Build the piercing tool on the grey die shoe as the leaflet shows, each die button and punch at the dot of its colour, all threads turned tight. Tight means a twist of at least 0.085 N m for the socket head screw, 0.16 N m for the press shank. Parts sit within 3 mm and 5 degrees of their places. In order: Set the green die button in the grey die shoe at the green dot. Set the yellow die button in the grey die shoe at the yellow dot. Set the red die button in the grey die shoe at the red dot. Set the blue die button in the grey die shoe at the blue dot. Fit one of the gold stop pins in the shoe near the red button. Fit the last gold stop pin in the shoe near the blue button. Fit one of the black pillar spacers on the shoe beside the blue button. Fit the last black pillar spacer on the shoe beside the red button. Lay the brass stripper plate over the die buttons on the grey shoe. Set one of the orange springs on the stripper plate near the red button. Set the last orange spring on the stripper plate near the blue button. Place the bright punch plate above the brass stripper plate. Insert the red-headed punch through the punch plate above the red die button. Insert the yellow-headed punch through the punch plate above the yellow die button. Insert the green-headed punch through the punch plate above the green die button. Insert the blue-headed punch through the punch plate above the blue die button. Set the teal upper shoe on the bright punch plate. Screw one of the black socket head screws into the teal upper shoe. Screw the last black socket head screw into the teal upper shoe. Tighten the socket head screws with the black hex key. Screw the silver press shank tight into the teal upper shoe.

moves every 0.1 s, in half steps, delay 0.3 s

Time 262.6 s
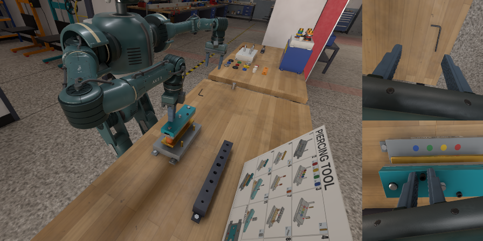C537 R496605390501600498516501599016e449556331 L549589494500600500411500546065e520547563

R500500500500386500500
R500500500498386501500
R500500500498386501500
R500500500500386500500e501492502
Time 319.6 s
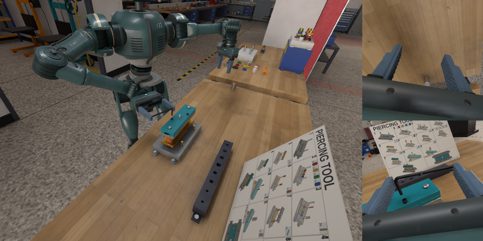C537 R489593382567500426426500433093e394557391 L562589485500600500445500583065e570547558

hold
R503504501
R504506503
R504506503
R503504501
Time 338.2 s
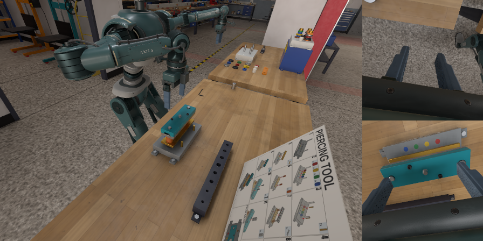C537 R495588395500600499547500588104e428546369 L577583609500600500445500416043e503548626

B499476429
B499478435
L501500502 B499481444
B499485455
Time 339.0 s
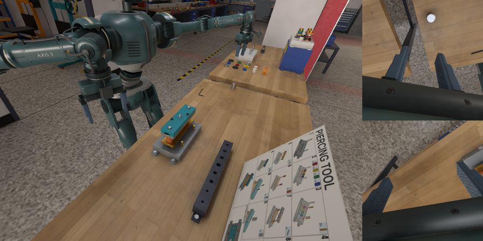C537 R442588367500600500576500565104e369546368 L598582535500600500418500443043e536548577

hold
hold
hold
hold
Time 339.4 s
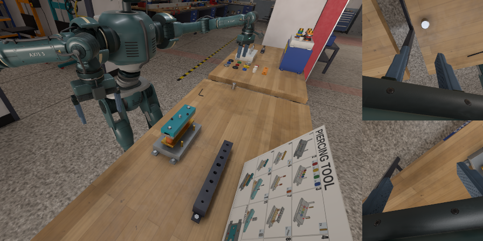C537 R439588366500600500577500563104e364546369 L598583532500600500417500444043e538548573

hold
L499520498
L501542497
L502566495
L501584493500502500500
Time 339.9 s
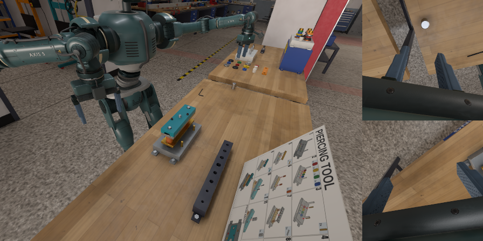C537 R439588366500600500577500563104e364546369 L598583532500600500417500444043e538548573

L501592493
L502596495
L501596493
L499586494498502501500
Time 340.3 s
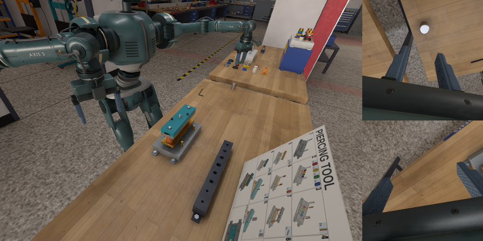C537 R439588366500600500577500563104e364546369 L598596531500600500417500445043e537550574

L500568496
L502546499
L500524500
hold
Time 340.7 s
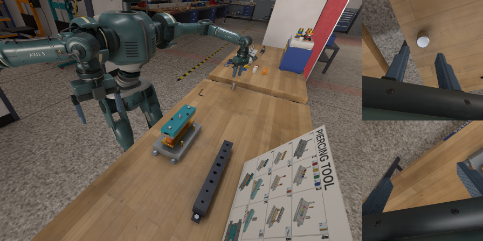C537 R439588366500600500577500563104e364546369 L598616529500600500416500445043e538552573

L500500500
hold
hold
hold
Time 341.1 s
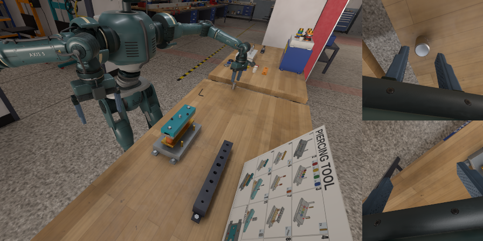C537 R439588366500600500577500563104e364546369 L598623529499600500416499446043e538553572

L500512500
L500526500
L501532502
L500532500
L500528500501500497500
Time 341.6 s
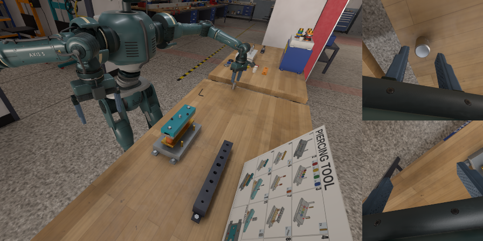C537 R439588366500600500577500563104e364546369 L598624529500600500416500445043e538553572

L500524500
L498514501
hold
hold
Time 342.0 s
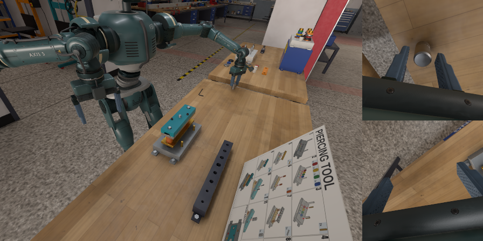C537 R439588366500600500577500563104e364546369 L598631529501600500416501445043e539554571

L501500502500500500473
hold
hold
hold
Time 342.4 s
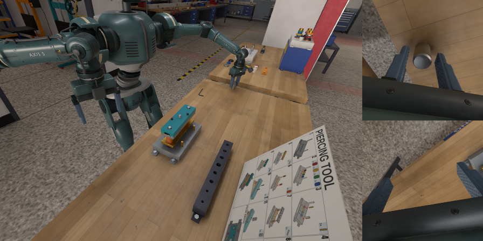C537 R439588366500600500577500563104e364546369 L598632529501600500416501446043e539554571

hold
hold
hold
hold
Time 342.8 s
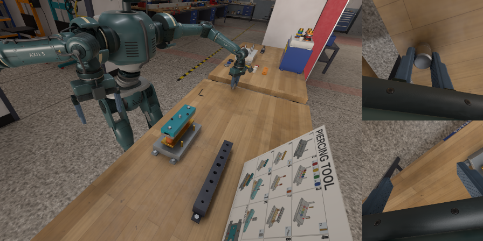C537 R439588366500600500577500563104e364546369 L598632529501600500416501445026e539554571

L498480496500498500500
L494462489500496500500
L478456468500488500500
L462458443500482500500
L448464424500478500500
L443470415500478500500
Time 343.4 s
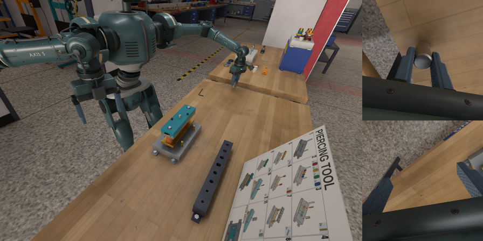C537 R439588366500600500577500563104e364546369 L597627528501600500418501443026e539553572

Re501500502 L438474411500478500500e518492479
L440474410498478501500
L440474414498478501500
L440476414500476500500
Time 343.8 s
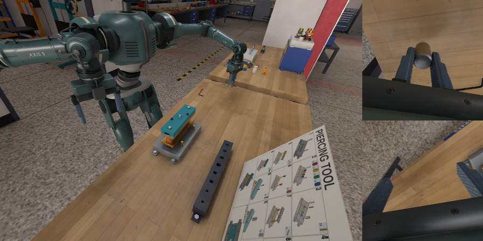C537 R439588366500600500577500563104e364546369 L586620511501600500428501431026e539553571

L439476412500476500500
L438474411498478501500
Re500502500 L439474412498478501500e532488437
L440474410500476500500
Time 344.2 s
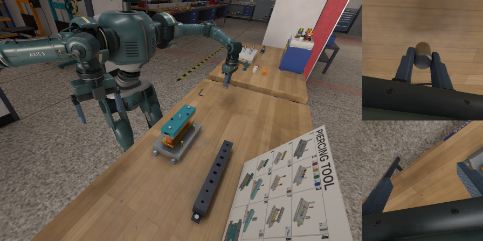C537 R439588366500600500577500563104e364546369 L572615492501600500441501420026e544551564

L440474410500476500500
L439474412498478501500
L439474412498476501500
L439474412500476500500e517482409
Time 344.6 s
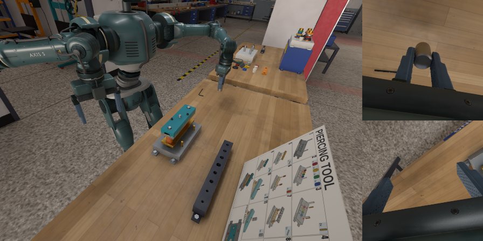C537 R439588366500600500577500563104e364546369 L559609473501600500455501411026e551550550

L440474410500478500500
L439474412500478500500
L438476411498476501500
L438476411498476501500
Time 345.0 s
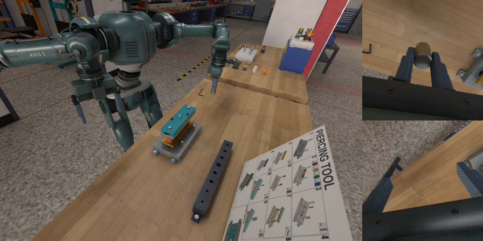C537 R439588366500600500577500563104e364546369 L545604454501600500471500404026e556547531

L440478410498476501500
L440478410500476500500
L439480412500476500500e467478404
L439480412497476499500e461478410
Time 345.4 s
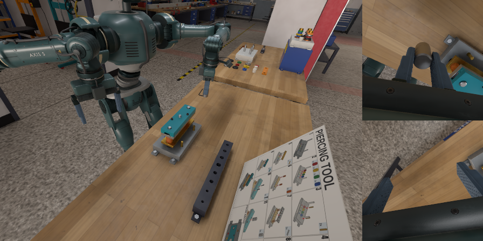C537 R439588366500600500577500563104e364546369 L532599435500600500488500401026e556544510

L438482411497476499500
L441486411500476500500
L441492411500474500500
L442498418498474501500
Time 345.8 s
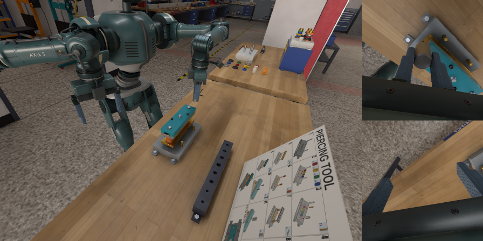C537 R439588366500600500577500563104e364547369 L516594413500600500508500400026e546540483

L455510438497478499500
L474518460497484499500
L490514481500490500500
hold
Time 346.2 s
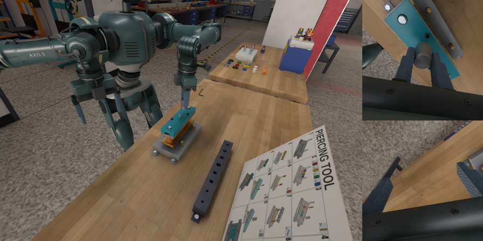C537 R439588366500600500577500563104e364547369 L505593397500600500525500403026e535540469

hold
hold
L500500500
hold
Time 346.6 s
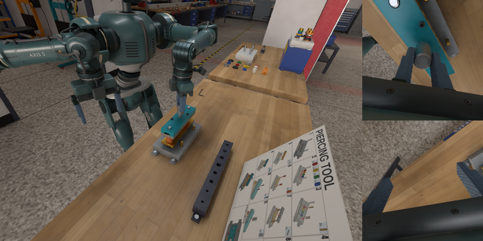C537 R439588366500600500577500563104e364547369 L503596394500600500531500405026e530541464

L500504500
L498508501
L498512501498500501500
L501512502
L501510502
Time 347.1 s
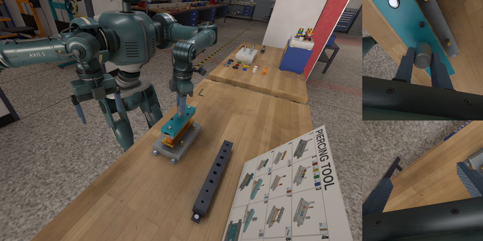C537 R439588366500600500577500563104e364547369 L503597394500600500531500405026e530541464

L500510500
L500510500
L500506500
hold
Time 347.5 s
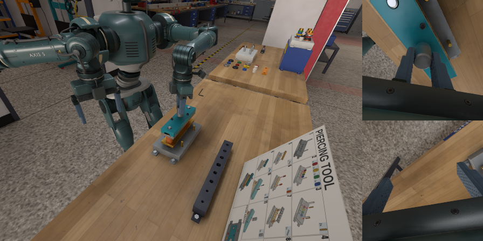C537 R439588366500600500577500563104e364547369 L503599394500600499531499405026e531543465

hold
L500506500500546500500
L500506500500592500500
L500506500499610498500
L500506500497612499500
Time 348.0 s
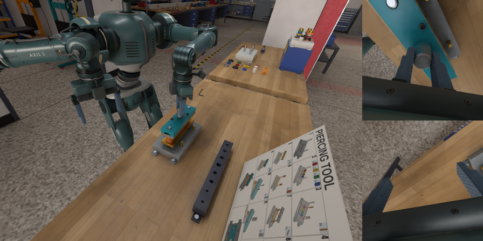C537 R439588366500600500577500563104e364547369 L503600394499600500527500404026e531543464

L500506500498612501500
L499506498498612501500
L499506498498612501500
L499506498498614501500
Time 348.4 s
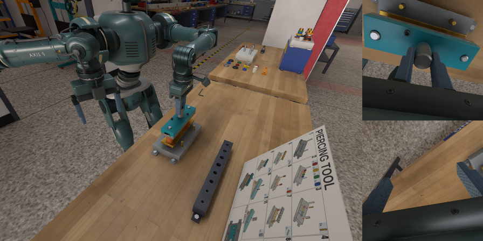C537 R439588366500600500577500563104e364547369 L503600394499600500449500414026e531544464

L499506498498612501500
L499506498498612501500
L499506498498612501500
L499506498498614501500
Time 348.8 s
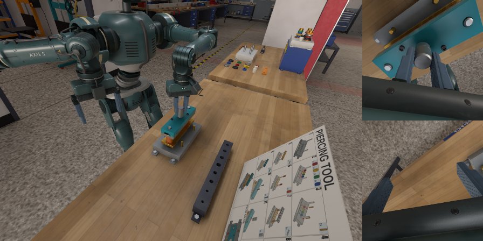C537 R439588366500600500577500563104e364547369 L503600394500600500402500479026e531545464

L499506498499612503500
L497506499499612503500
L497506499499612503500
L497506499499612503500
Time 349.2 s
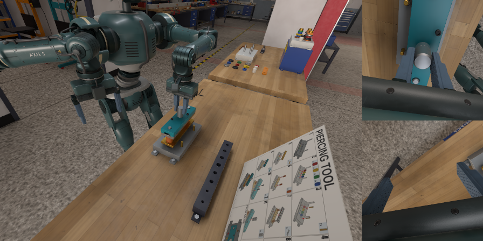C537 R439588366500600500577500563104e364547369 L503600394500600500419500558026e531546464

L497506499499614503500
L497506499499614503500
L497506499501612502500
L497506499501614502500
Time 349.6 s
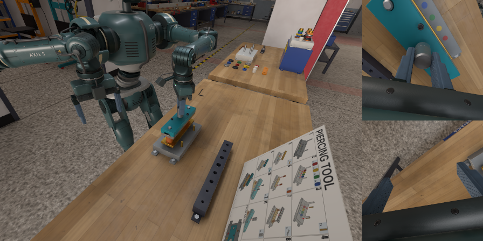C537 R439588366500600500577500563104e364547369 L503600394500600500487500599026e531547464

L497506499501614502500
L498506501501614502500
L498506501501610502500
L498506501501610502500
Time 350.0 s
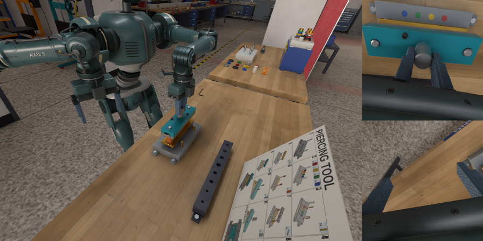C537 R439588366500600500577500563104e364547369 L503600394500600499565500576026e531547464

L498506501501590502500
L498506501500566500500
L498506501500536500500
hold
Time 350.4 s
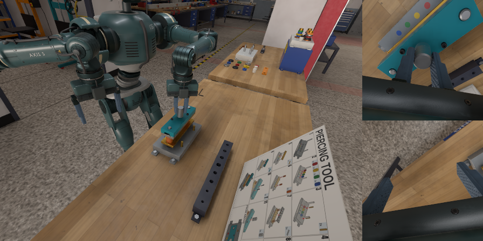C537 R439588366500600500577500563104e364547369 L503600394500600499600500507026e531548464

hold
L500500500
hold
hold
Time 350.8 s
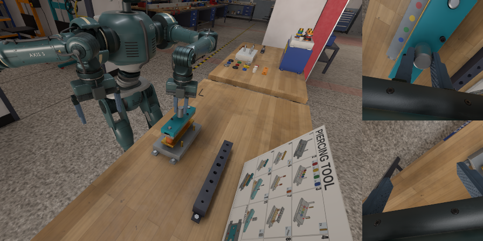C537 R439588366500600500577500563104e364547369 L503600394500600499599500485026e531548464

hold
L500500500500500500510
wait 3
L500500500500496500500
L500502500501462502500
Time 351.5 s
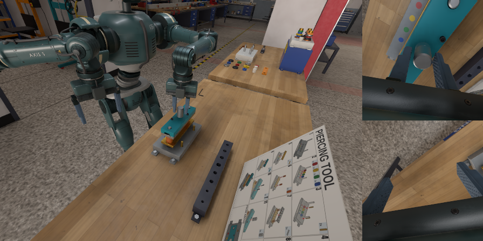C537 R439588366500600500577500563104e364547369 L503600394500600499599500485036e531548464

L498506501501418502500
L498506501500394500500
L500502500500388500500
L502500499500388500500
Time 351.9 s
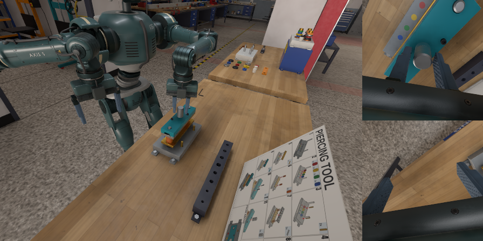C537 R439588366500600500577500563104e364547369 L503600394499600499600501505036e531548464

L500500500501386502500
L500500500499386503500
L500498500500388500500
L500500500500388500500
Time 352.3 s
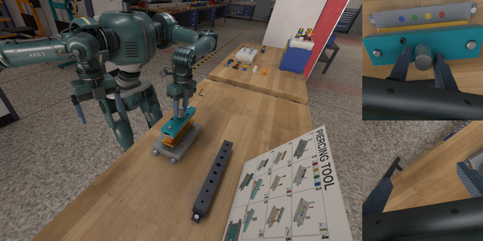C537 R439588366500600500577500563104e364547369 L503601394500600499564501577036e531548464

L500500500500388500500
L502500499500386500500
L500500500500386500500
L500500500500388500500
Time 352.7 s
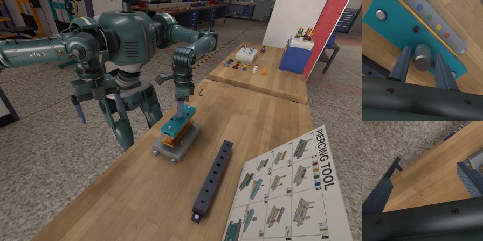C537 R439588366500600500577500563104e364547369 L503601394499600499486501599036e532547464

L500500500500386500500
L500500500498386501500
L500498500498388501500
L501498502501386502500
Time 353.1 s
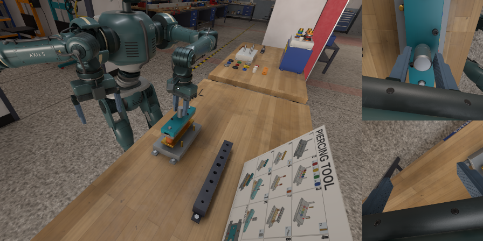C537 R439588366500600500577500563104e364547369 L503601394500600499416501554036e531547464

L500500500501388502500
L500502500500386500500
L500500500500388500500
L500500500500388500500
